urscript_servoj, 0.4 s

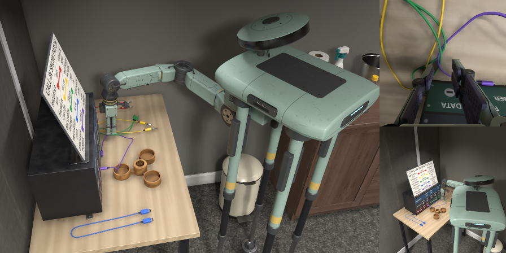R joints 6 94 -84 89 -88 91 -162, 675 369 55, 4 9 -100, -91 42 0, 34. Torso joints 611. Base. Camera -558 1023 1154, 57 -54 -62, -67 -74 3
servoj([0.1057, 1.6390, -1.4608, 1.5467, -1.5345, 1.5912, -2.8311])
rq_move(183)
set_torso([0.611])
set_base([0.000, 0.000, 0.0000])

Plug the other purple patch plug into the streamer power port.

servoj([0.0907, 1.6022, -1.5060, 1.5346, -1.5684, 1.5579, -2.8326])
set_base([0.000, 0.000, 0.0002])
